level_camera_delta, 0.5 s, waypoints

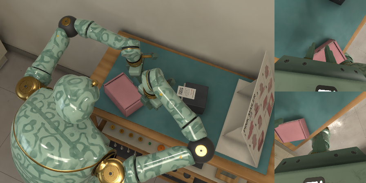R 68 1144 571, 0 100 0, 65 0 -76, 0. L 37 1215 755, 25 97 -6, -16 -2 -99, 32. Base. Camera 1358, 1 87 49, 100 -1 0

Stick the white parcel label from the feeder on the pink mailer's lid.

R500501499500500500500 L577496485455411477500 B500500500
